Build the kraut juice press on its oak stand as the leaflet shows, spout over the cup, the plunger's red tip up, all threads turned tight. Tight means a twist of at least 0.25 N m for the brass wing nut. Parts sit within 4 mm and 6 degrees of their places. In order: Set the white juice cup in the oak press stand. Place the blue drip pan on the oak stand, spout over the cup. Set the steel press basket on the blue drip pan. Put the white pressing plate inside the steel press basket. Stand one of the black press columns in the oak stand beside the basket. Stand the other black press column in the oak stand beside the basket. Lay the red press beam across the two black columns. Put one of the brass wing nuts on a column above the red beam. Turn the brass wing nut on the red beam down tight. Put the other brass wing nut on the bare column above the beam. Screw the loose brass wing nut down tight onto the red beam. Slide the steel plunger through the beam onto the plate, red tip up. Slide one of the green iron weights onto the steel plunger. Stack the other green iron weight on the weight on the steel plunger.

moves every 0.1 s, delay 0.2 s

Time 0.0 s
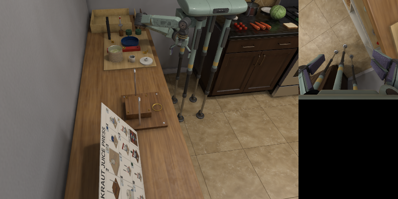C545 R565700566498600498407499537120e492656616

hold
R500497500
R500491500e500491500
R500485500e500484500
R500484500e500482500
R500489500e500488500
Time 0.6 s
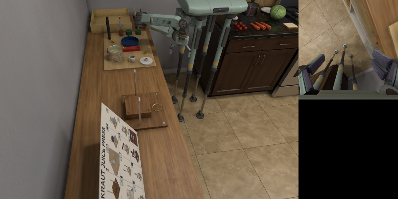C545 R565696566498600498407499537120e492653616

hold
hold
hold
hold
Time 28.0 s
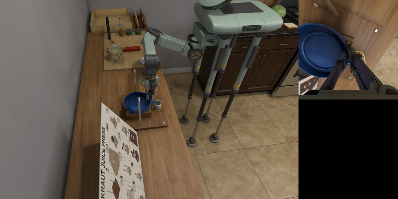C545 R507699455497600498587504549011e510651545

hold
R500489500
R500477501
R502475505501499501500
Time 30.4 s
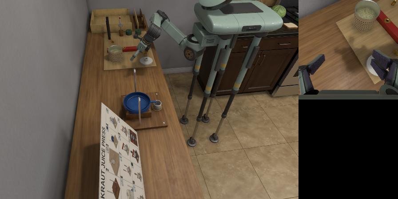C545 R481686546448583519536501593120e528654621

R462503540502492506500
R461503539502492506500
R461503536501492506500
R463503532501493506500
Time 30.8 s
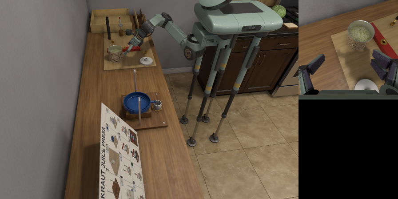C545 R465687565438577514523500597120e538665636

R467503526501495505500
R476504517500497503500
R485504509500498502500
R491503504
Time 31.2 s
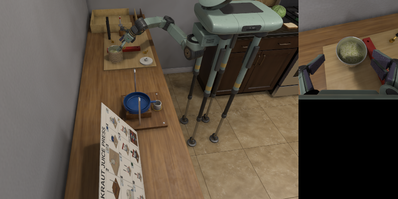C545 R448689580431572508512500599120e544675642

R496503501
R499503499
hold
hold
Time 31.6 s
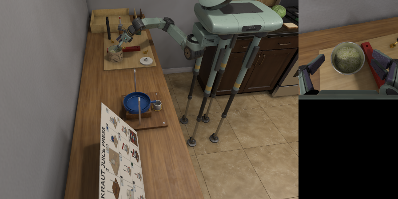C545 R445690582430571508510500599120e544676643

hold
hold
R497509500
R493519500
R489527500
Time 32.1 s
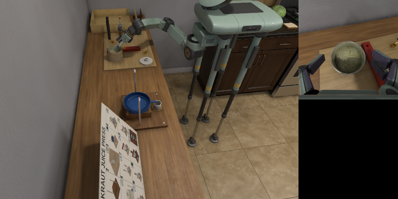C545 R445692582430571508511500599120e544677643

R488530501
R490524501
R494516501
R498507500
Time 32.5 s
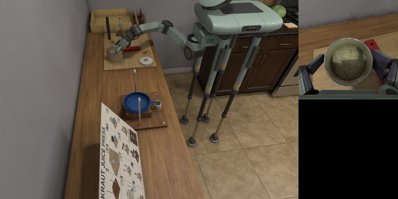C545 R440703582430571508511500599120e542681642

hold
hold
R500500500500500500470
hold
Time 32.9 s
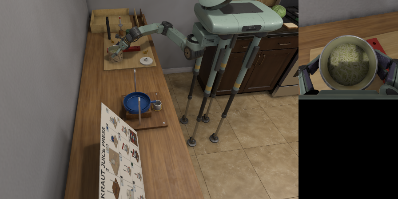C545 R439705582430571508511500599120e542684642

hold
hold
hold
hold
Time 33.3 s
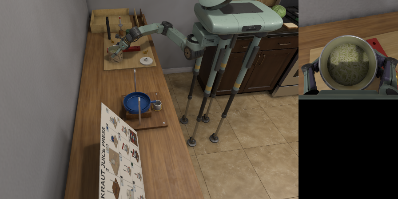C545 R439705583430571508511500599109e542684643

hold
hold
hold
hold
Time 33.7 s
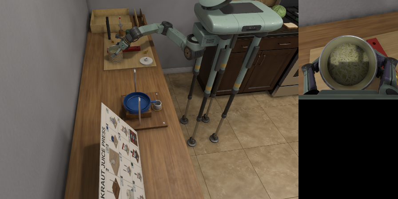C545 R439705582430571508511500599109e542684642

R500493499
R502486497500499500500
R510479489500497500500
R520477480500495499500
R528479470500493499500
R532482464500492498500
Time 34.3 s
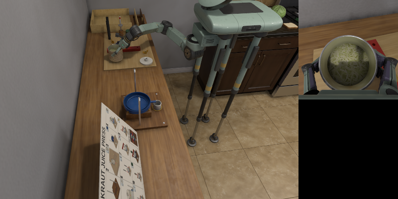C545 R441701580430571506509500600109e542681642

R533484461500492498500
R533486460500492499500
R533487459500492499500
R533487458500492499500
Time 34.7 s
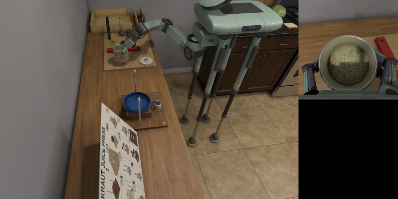C545 R454694565432573498497500600109e540676640

R532488458500492499500
R533489457500491499500
R532489457499491499500e482489481
R531490456499492500500
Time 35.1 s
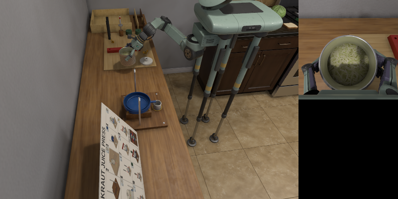C545 R468689547433574491486500599109e535670635

R529490456500492500500
R529490455500491499500
R529490454500491500500
R528491454500491500500
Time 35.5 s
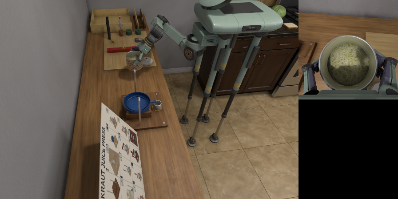C545 R481686528435574482473500596109e527664626

R527491453500491500500
R525492453499491500500e481490461
R524492452499491500500e475502454
R522492451500490500500e477502453
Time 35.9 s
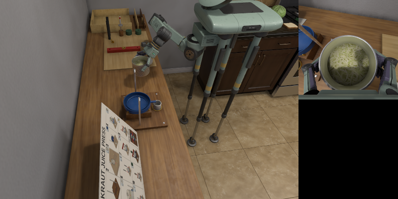C545 R494682505439575473459500591109e517655607

R520492449500489500500e485495455
R517492451499490501500e486501455
R514492449498489501500e484511453
R509494448499489501500e489508456
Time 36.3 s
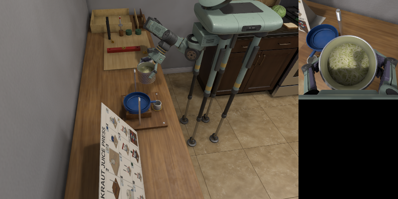C545 R502680486443575465448500585109e510654591

R502494448499488501500
R495494448498487502500
R483497454498487501500
R473501461498487501500
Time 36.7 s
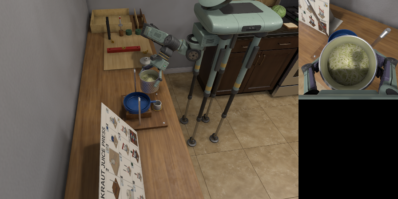C545 R505677460450573454432500574109e505657568

R469504473498490501500
R470507483498493502500
R478507493498496501500
R487507499499498500500
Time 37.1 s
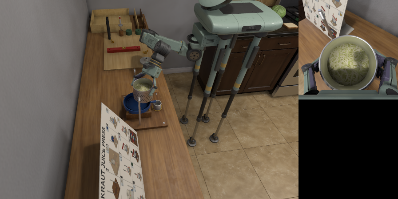C545 R494679445457572445421500561109e503664563

R493505502500499501500
R498503502
R500500501500500500500
hold
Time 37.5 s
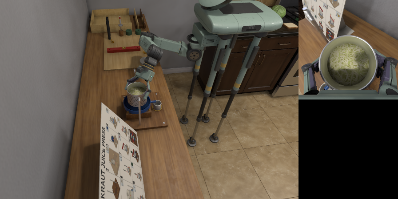C545 R489683443458570443419500559109e502667564

hold
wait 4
R501497502
hold
hold
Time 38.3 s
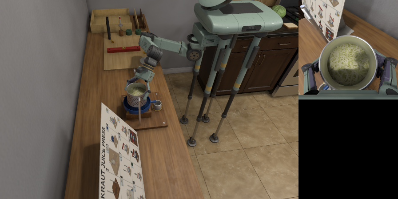C545 R489683443459571443419500559109e502667564

hold
R501499500
R501501500
R501504501
R500506501
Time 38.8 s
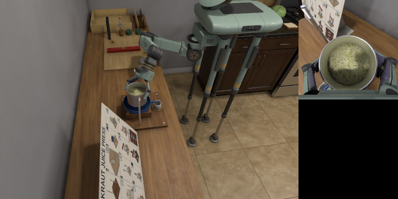C545 R489683444459571443419500559109e502667564

R500508501
R501510501
R501510501
R501507501
